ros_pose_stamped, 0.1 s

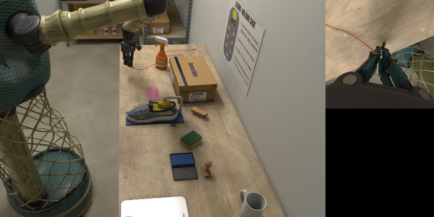R 616 -182 110, -2 5 -100, -100 -10 1, 6. Base. Camera -417 -1382 1032, 59 51 -63, 68 -74 4
pose: {position: {x: 0.6164, y: -0.1821, z: 0.1101}, orientation: {x: -0.740, y: 0.672, z: 0.025, w: 0.014}}
gripper: {position: 0.0060}
base: {forward: 0.0000, left: 0.0000, turn_left: 0.000}

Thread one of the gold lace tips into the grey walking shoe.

pose: {position: {x: 0.6166, y: -0.1819, z: 0.1100}, orientation: {x: -0.740, y: 0.672, z: 0.025, w: 0.014}}
gripper: {position: 0.0000}
base: {forward: -0.0469, left: 0.0013, turn_left: -0.059}
